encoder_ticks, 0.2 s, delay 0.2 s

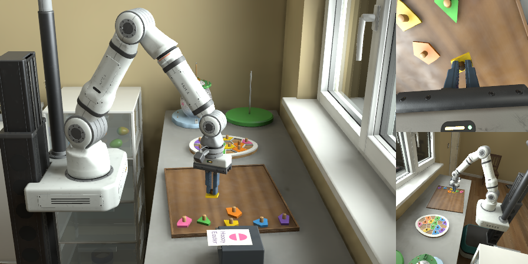R joints 21 24 120 0 36 -86, 478 -160 68, 0 0 -100, -91 42 0, 11. Torso joints 409. Camera 407 -1610 809, 2 94 -35, 100 -2 0
2285,2323,3411,2046,2454,1070,11,409

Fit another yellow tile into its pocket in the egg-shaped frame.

2117,2293,3420,2047,2477,1412,0,409
